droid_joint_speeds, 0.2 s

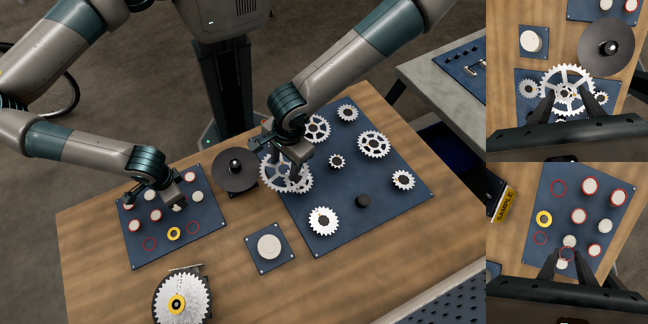R joints 79 60 -100 118 -105 75 134, 500 -332 61, 0 0 -100, -96 -28 0, 39. L joints 109 8 -123 103 -80 59 18, 557 -9 159, 6 3 -100, -94 -35 -7, 62. Torso joints 811. Base. Camera 797 -178 799, -42 9 -90, 33 94 -6

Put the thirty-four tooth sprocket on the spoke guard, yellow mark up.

[0.00, 0.00, 0.00, 0.00, 0.00, 0.01, 0.00, 0.77, 0.09, -0.50, 0.06, 0.01, 0.06, -0.03, 0.82, 0.83, -0.002, 0.000, 0.000, 0.00]
